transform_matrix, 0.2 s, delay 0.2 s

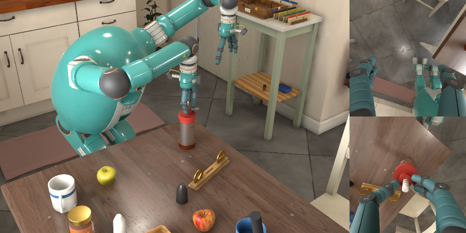R 464 -87 171, 1 2 -100, -23 97 2, 28, tips 0 -26 146, 12 16 147, -12 20 143. L 438 271 240, 0 0 -100, 0 -100 0, 126, tips 0 75 145, 12 -74 147, -12 -74 147. Base. Camera 1125 -1238 922, -45 73 -51, 85 53 0
right matrix: -0.974 -0.225 0.010 0.464 -0.225 0.974 0.018 -0.087 -0.014 0.016 -1.000 0.171; gripper: 0.028; thumb: 0.000 -0.026 0.146; index: 0.012 0.016 0.147; middle: -0.012 0.020 0.143
left matrix: 1.000 0.002 0.000 0.438 0.002 -1.000 -0.001 0.271 0.000 0.001 -1.000 0.240; gripper: 0.126; thumb: 0.000 0.075 0.145; index: 0.012 -0.074 0.147; middle: -0.012 -0.074 0.147
base: 0.000 0.000 0.000

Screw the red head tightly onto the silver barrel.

right matrix: -0.976 -0.219 -0.013 0.463 -0.219 0.976 -0.009 -0.092 0.014 -0.005 -1.000 0.158; gripper: 0.000; thumb: 0.000 0.001 0.134; index: 0.012 -0.005 0.138; middle: -0.012 0.006 0.140
left matrix: 1.000 0.002 0.000 0.439 0.002 -1.000 0.000 0.271 0.000 0.000 -1.000 0.240
